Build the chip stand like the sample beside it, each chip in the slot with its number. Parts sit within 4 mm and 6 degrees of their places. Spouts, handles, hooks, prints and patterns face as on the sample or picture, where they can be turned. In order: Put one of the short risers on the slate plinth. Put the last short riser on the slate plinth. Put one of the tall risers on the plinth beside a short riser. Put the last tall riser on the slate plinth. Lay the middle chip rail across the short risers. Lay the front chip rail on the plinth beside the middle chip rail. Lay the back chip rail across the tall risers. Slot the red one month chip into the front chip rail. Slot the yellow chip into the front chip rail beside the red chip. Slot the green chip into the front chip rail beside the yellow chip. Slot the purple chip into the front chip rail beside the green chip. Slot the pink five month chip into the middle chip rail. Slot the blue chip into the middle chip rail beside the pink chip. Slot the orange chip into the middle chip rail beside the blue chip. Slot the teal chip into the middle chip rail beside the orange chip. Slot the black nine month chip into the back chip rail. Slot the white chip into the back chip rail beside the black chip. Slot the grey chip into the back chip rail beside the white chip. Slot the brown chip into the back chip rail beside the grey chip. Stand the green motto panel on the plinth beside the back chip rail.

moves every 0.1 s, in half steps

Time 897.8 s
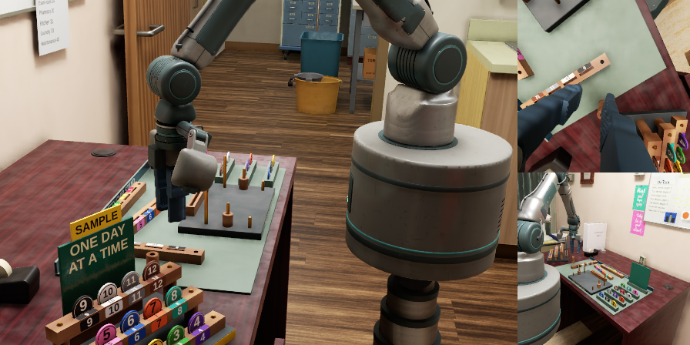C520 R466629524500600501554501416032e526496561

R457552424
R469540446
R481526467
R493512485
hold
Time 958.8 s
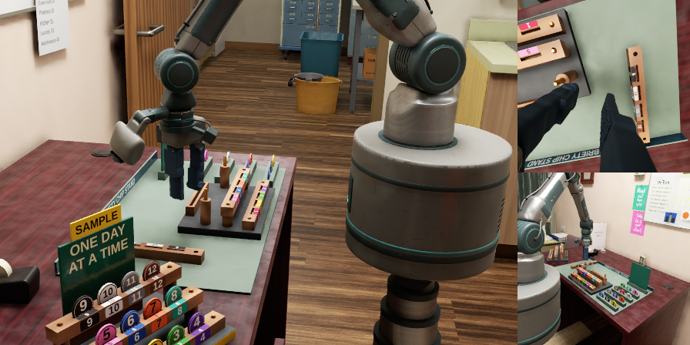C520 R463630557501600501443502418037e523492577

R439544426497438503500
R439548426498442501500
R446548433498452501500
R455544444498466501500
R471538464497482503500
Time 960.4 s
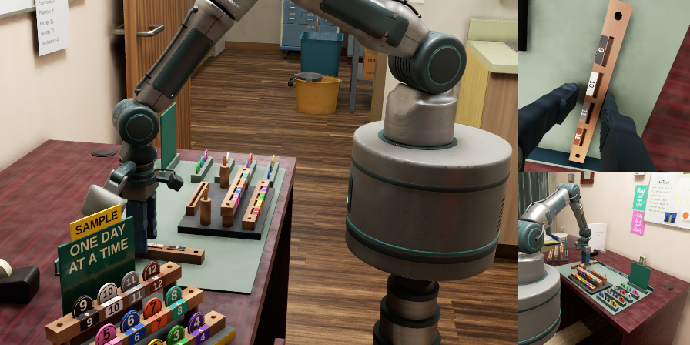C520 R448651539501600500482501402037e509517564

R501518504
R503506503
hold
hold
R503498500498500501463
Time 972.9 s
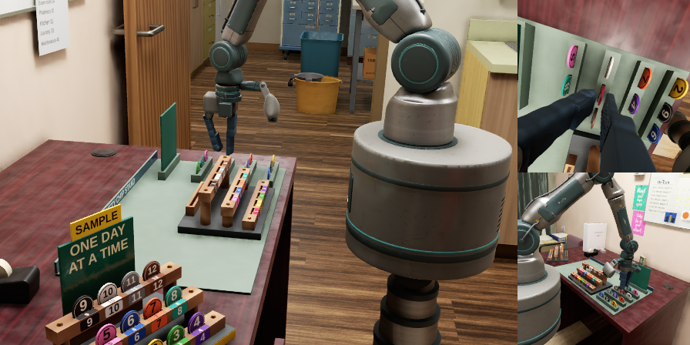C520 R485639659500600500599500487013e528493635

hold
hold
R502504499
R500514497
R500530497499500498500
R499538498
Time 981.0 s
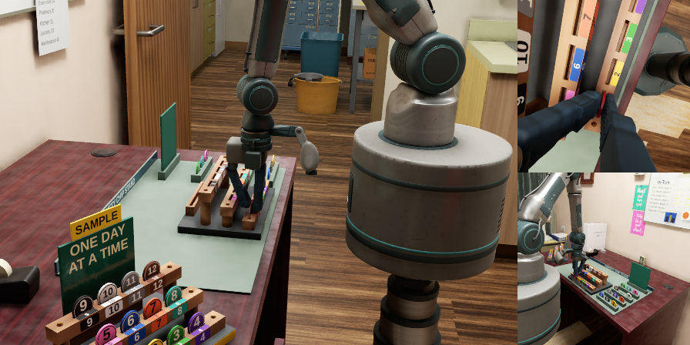C520 R503644579501600500599499487007e526487584

R503496500
hold
hold
R503488500
R503474500
R503448503
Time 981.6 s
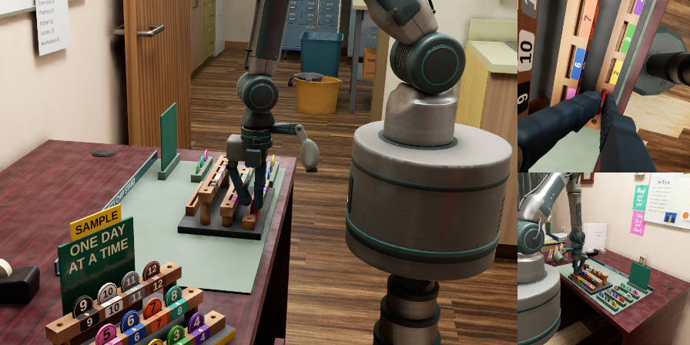C520 R503642579501600501599499487007e528485584

R502422506
R505404516
R507398531500500500506
R510410554
R512426575
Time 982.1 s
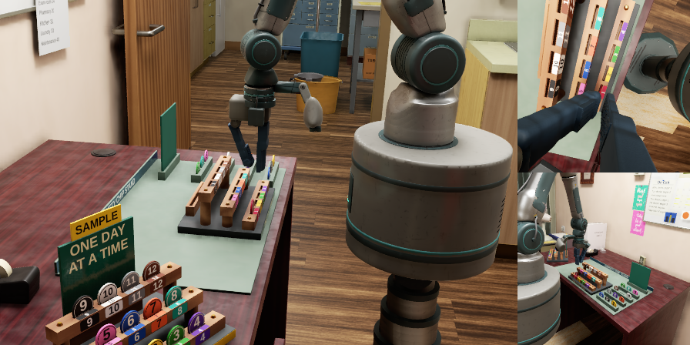C520 R504620585500600500599500487007e548471592

R516456595500502500500
R517480607
R517502613
R518514611
R518526611
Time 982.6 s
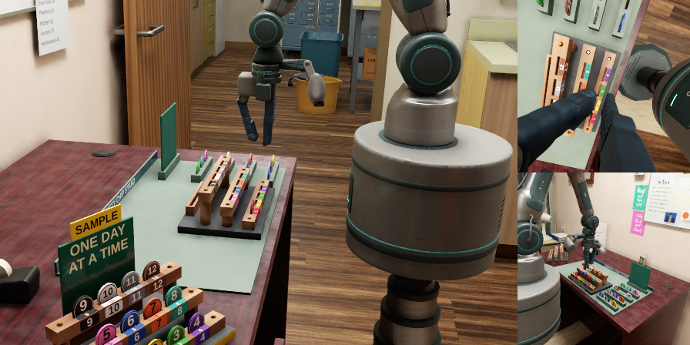C520 R508616610500600499599499486013e554468605

R519532609
R517536607
R517538607
R519542606
R518544604
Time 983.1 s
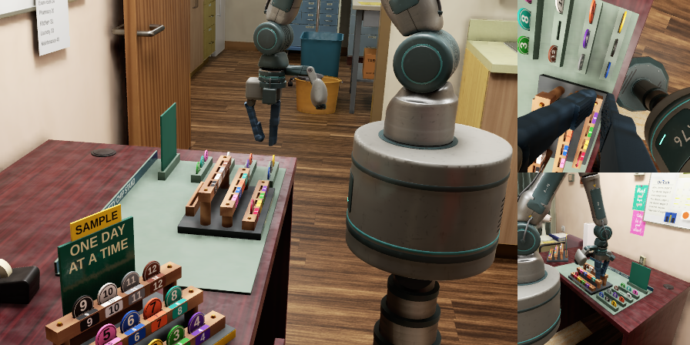C520 R512625637500600499599499486013e548474621

R516544603
R516544603
R517542600
R515540591
R513532570
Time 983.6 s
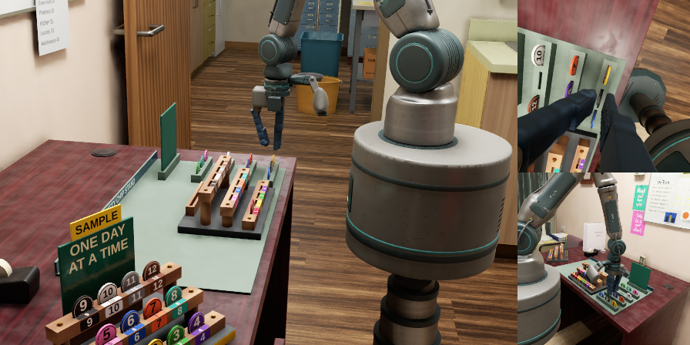C520 R516636661500600499599499486013e544483639

R510522544
R505512519
R502504506
hold
hold
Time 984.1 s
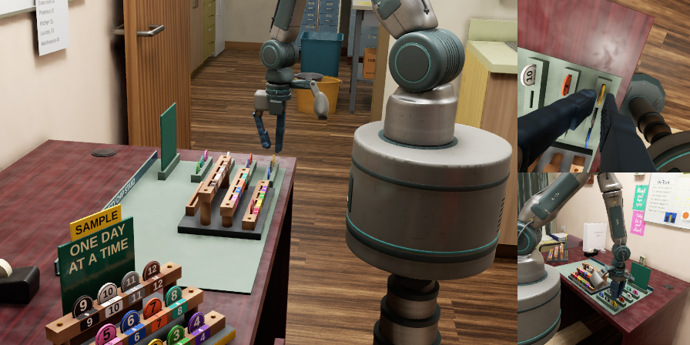C520 R517639667500600499599499486013e543486644

hold
hold
hold
R499498496
hold
hold
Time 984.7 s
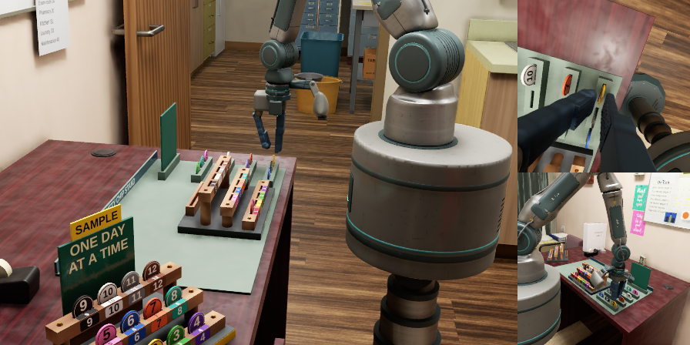C520 R516639667500600500599499486013e543486644

hold
R502506496500498500500
R502514496
R499530496
R497538497
R497534497
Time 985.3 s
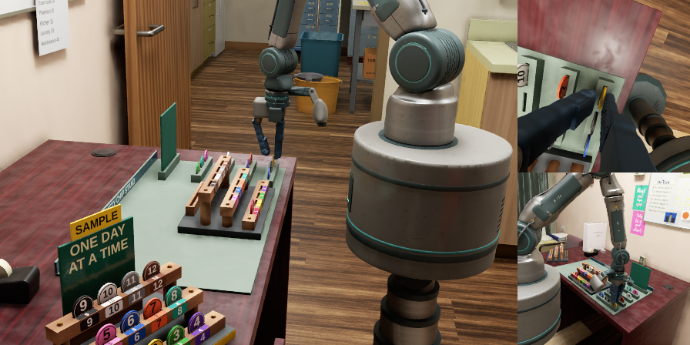C520 R516645667501600499599499487013e539490647

R499522498
hold
R502502499
hold
R500498500500500500487
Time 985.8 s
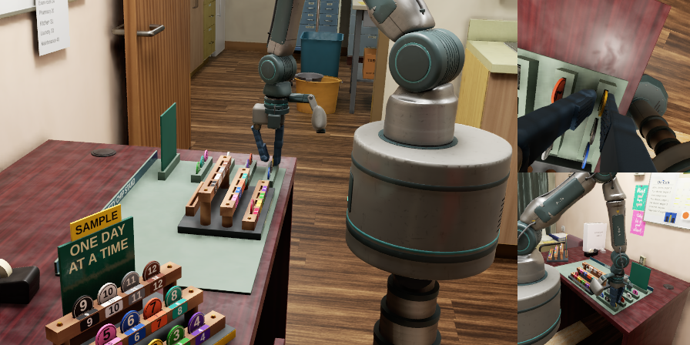C520 R516648667501600499599499487013e537492648

hold
R500498497
hold
hold
hold
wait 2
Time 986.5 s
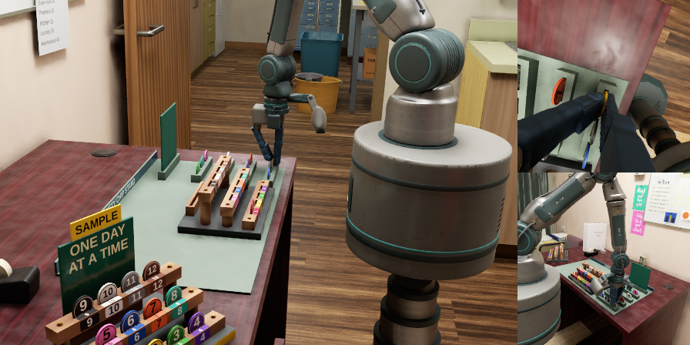C520 R516648667501600499599499487002e537493648

R502486499
R500474497
R501456494
R499444486
R497434461
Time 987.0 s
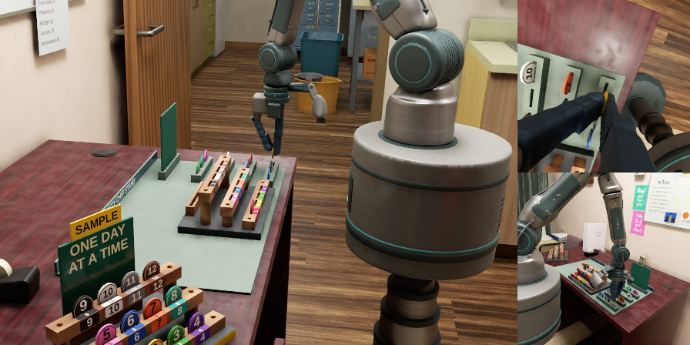C520 R515639665500600500599499487002e541487644

R491434432
R487450408
R487470395500500500500
R484488389
R485498386
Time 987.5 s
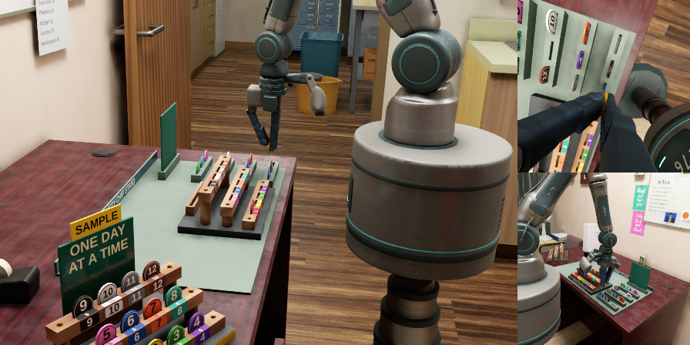C520 R512630641501600501599499487002e543477626

R485506386
R486510388
R486512388
R485516386
R485518386
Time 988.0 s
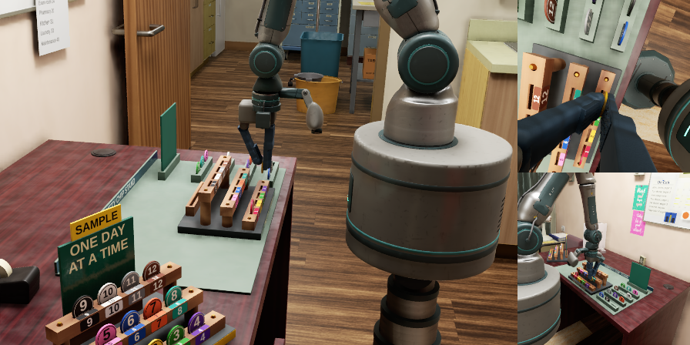C520 R508634613501600501599499487002e537478610

R484520389
R485520396
R488522406
R493518431
R496516457
